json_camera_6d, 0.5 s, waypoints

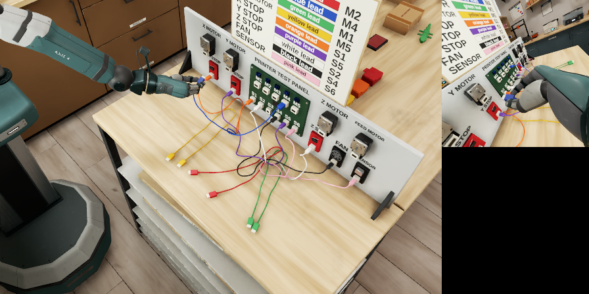R -70 -201 1224, 65 -27 71, 70 56 -44, 4, tips 15 33 125, 16 60 126, 6 45 65. Base. Camera 1009, -1 -62 -78
{"arm": {"position": [-0.070, -0.201, 1.224], "rotation": [0.276, -0.787, -0.552, 0.704, 0.556, -0.442], "gripper": 0.004, "thumb": [0.015, 0.033, 0.125], "index": [0.016, 0.060, 0.126], "middle": [0.006, 0.045, 0.065]}, "base": [0.000, 0.000, 0.000]}

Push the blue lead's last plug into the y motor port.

{"arm": {"position": [-0.069, -0.200, 1.224], "rotation": [0.276, -0.787, -0.552, 0.706, 0.555, -0.440], "gripper": 0.000, "thumb": [0.015, 0.041, 0.123], "index": [0.017, 0.053, 0.124], "middle": [0.006, 0.045, 0.065]}, "base": [-0.107, 0.000, 0.001]}
